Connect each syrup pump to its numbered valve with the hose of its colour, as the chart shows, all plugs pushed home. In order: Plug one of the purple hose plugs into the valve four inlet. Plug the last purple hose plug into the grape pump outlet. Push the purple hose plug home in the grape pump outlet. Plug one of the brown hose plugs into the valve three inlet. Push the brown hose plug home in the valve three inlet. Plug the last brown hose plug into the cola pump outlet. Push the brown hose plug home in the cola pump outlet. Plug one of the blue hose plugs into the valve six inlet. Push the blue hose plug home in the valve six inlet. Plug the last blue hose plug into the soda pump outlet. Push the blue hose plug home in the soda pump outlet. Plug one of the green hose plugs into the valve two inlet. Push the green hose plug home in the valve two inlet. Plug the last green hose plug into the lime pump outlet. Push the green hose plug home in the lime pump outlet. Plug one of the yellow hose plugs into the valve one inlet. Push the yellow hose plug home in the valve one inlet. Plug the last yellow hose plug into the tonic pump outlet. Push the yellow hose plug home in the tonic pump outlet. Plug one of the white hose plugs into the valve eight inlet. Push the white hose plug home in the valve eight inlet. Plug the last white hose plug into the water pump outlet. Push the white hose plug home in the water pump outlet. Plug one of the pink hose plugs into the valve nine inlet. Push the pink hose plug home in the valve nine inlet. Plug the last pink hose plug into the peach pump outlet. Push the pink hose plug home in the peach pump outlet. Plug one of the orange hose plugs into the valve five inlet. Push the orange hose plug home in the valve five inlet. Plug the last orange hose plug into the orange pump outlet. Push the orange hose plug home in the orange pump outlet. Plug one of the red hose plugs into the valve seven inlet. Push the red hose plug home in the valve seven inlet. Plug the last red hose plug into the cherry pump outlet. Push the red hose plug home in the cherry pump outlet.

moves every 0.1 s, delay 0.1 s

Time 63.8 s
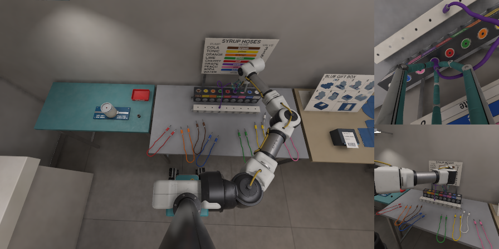C568 R588750424492599515453483587013t500485700i511506700m489506700e607666321 E500568

Rt500523491i475486487m528484486
Rt500525490i472484485m531482484
hold
Rt500523491
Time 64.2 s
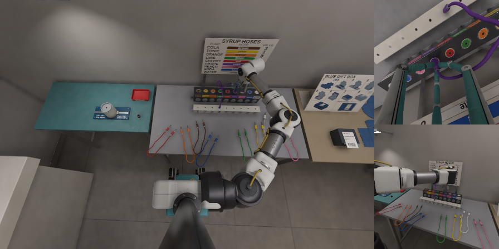C568 R588750424492599515453483587009t500488698i509506699m492506699e607667321 E500568

hold
R499499498t500526489i469482483m533480482
R499501498t500527489i468481482m534479481
R499502498
R499504497t500527489
R500506497t500530486i464478478m538476477
R500508497t500534484i460475474m542474473
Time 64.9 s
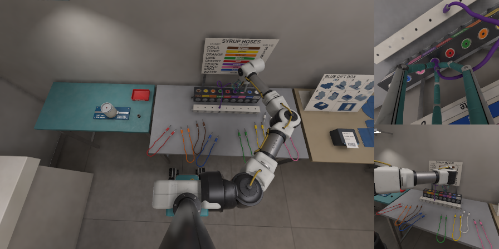C568 R588750424492598516453482587008t500489698i508506699m492506699e607667321 E500568

R500509497t500537482i456473470m546471469
R500510497i456473471
R500510497
R500510497
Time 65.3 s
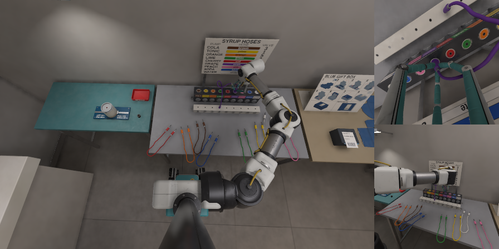C568 R589751424492598516453482587008t500490697i508507699m493507699e608667322 E500568

hold
hold
R500510498
hold
